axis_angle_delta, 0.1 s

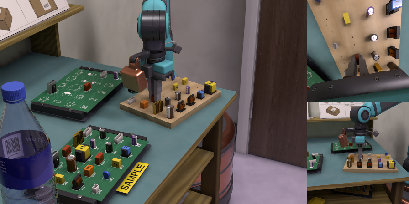R 533 308 879, 0 0 -100, 7 100 0, 10. Camera 1655 1109 1582, -72 -52 -46, -58 82 -2

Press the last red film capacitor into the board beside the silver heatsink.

position: -0.1 0.0 1.0; gripper: 0.0
